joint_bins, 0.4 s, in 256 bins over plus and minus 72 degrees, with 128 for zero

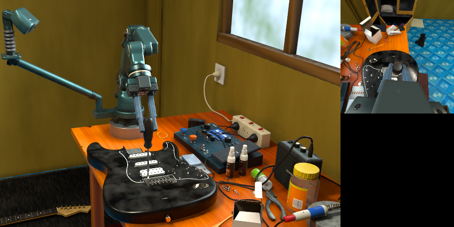R joints 8 27 72 2 41 -2, 457 -97 926, 63 -6 -77, -11 -99 -1, 23. Camera 1474 -485 1359, -86 38 -34, 40 92 3

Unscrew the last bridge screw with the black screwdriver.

144 146 90 159 163 73 0
